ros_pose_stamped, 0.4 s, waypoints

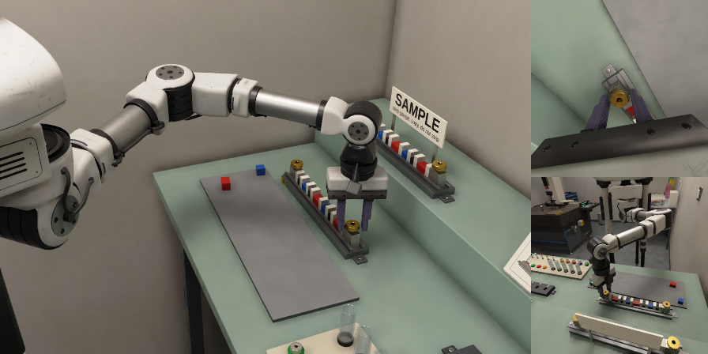R 783 -169 64, 1 -1 -100, -75 67 -1, 36. Base. Camera 5 -752 751, 58 63 -52, 74 -67 1
pose: {position: {x: 0.7830, y: -0.1694, z: 0.0637}, orientation: {x: -0.409, y: 0.913, z: -0.006, w: 0.003}}
gripper: {position: 0.0364}
base: {forward: 0.0000, left: 0.0000, turn_left: 0.000}

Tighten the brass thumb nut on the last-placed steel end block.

pose: {position: {x: 0.7829, y: -0.1701, z: 0.0635}, orientation: {x: -0.784, y: 0.621, z: -0.006, w: -0.002}}
base: {forward: -0.0005, left: 0.0001, turn_left: 0.000}
